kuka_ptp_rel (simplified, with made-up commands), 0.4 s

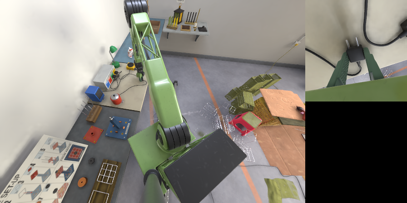R joints 13 61 107 -1 12 -49, 810 -170 6, 0 -1 -100, 61 -79 0, 37. Torso joints 816. Base. Camera -2 160 922, 45 -27 -85, -51 -86 0

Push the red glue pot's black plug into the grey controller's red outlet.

PTP_REL {A1 -0.03, A2 -0.01, A3 -0.01, A4 -0.04, A5 0.03, A6 -0.06}
GRIP(26.6)
